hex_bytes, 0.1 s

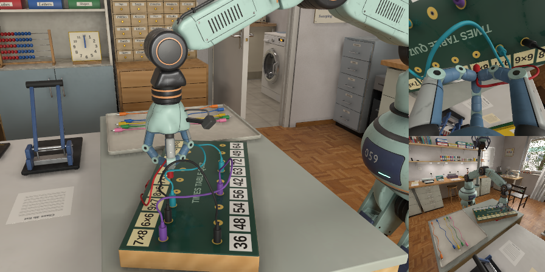R -76 337 669, -1 100 1, -76 0 -65, 3, tips 0 -10 131, 9 5 131, -8 3 131. Base. Camera 436, 0 37 93, 100 0 0

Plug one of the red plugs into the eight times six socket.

8457D4826800800800FFF800800800800800800800800800800800800
